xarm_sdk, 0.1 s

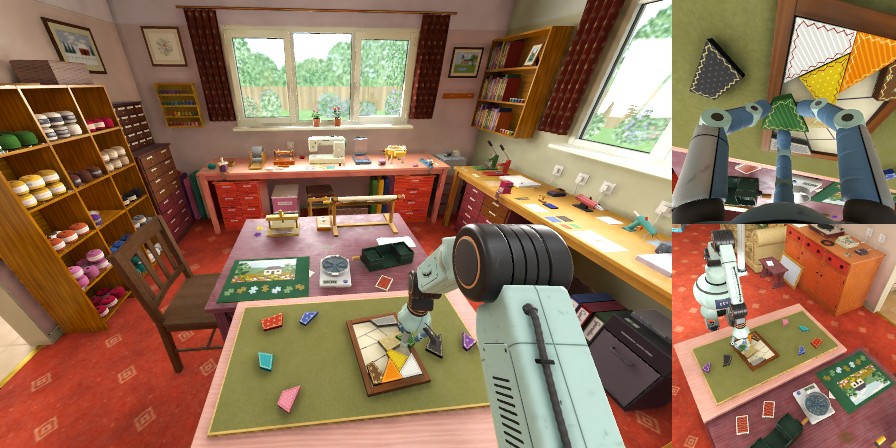R 541 -85 81, 9 -1 -100, 22 97 1, 35, tips 0 -25 147, 21 13 147, -23 13 147. Base. Head -6 30. Camera 59 201 794, 86 -9 -50, -10 -99 0
arm.set_servo_cartesian([541.4, -84.7, 81.1, 179.6, 5.3, 167.0])
arm.set_gripper_position(212)
arm.move_thumb(0.0, -25.4, 146.8)
arm.move_index(21.5, 12.6, 146.6)
arm.move_middle(-23.3, 13.4, 146.6)
base.move(0.0, 0.0, 0.0)
head.move(-5.9, 29.8)

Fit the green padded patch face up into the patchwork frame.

arm.set_servo_cartesian([536.4, -77.1, 77.1, 179.8, 1.8, 175.5])
arm.set_gripper_position(125)
arm.move_thumb(0.0, -21.2, 145.4)
arm.move_index(17.0, 9.8, 145.0)
arm.move_middle(-19.6, 10.7, 145.1)
